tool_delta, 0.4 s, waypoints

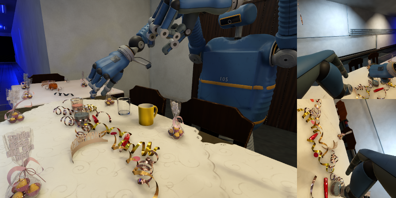R -243 181 797, -53 83 19, -40 -5 -92, 30, tips 27 36 198, 27 113 200, 11 70 119, -18 64 106. L 39 -37 580, -47 81 34, 85 33 40, 15, tips 27 -46 198, 28 -104 200, 11 -70 120, -19 -65 107. Camera 340, 0 25 97, 100 0 0

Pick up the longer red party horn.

R545498584500500501501t500500500i500500500m500500499r500500500 L463526563t500500501i500499500m500500500r500500500
